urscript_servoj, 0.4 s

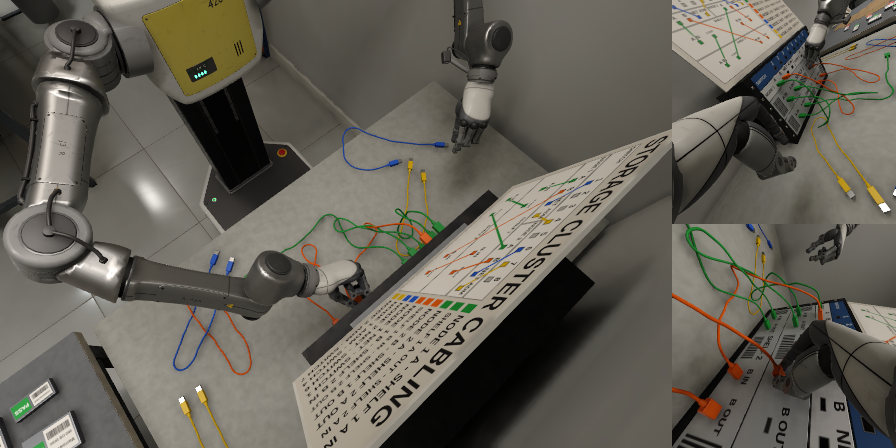R joints 81 53 -103 85 -24 5 64, 753 -96 156, 66 5 -75, -2 100 5, 3, tips 16 37 134, 17 64 136, 7 48 68, -11 47 60. L joints 96 85 -132 105 21 19 68, 622 348 194, 14 -21 -97, -66 71 -25, 11, tips 15 -31 134, 16 -70 135, 7 -47 80, -11 -43 71. Torso joints 694. Base. Camera 830 -219 941, -29 24 -93, 65 76 -1
servoj([1.4075, 0.9180, -1.7987, 1.4792, -0.4186, 0.0950, 1.1204]) # right
rq_move(248) # right
set_thumb([0.016, 0.037, 0.134]) # right
set_index([0.017, 0.064, 0.136]) # right
set_middle([0.007, 0.048, 0.068]) # right
set_ring([-0.011, 0.047, 0.060]) # right
servoj([1.6814, 1.4901, -2.2979, 1.8264, 0.3663, 0.3243, 1.1791]) # left
rq_move(227) # left
set_thumb([0.015, -0.031, 0.134]) # left
set_index([0.016, -0.070, 0.135]) # left
set_middle([0.007, -0.047, 0.080]) # left
set_ring([-0.011, -0.043, 0.071]) # left
set_torso([0.694])
set_base([0.000, 0.000, 0.0000])

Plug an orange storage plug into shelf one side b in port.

servoj([1.4006, 0.9116, -1.7903, 1.4534, -0.4170, 0.1102, 1.1076]) # right
rq_move(255) # right
set_thumb([0.020, 0.073, 0.118]) # right
set_index([0.024, 0.028, 0.117]) # right
servoj([1.6799, 1.4856, -2.2977, 1.8212, 0.3683, 0.3265, 1.1798]) # left
rq_move(226) # left
set_index([0.016, -0.070, 0.136]) # left
set_middle([0.007, -0.047, 0.079]) # left
set_base([0.000, 0.000, 0.0006])
